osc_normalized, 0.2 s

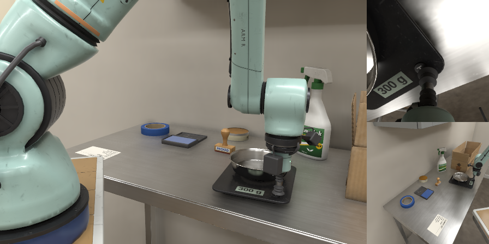R 717 18 29, 0 0 -100, 47 -88 0, 40. Camera 381 -487 321, 25 94 -24, 97 -25 0

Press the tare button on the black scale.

[0.001, 0.002, -0.062, 0.000, 0.000, 0.000, -1.00]
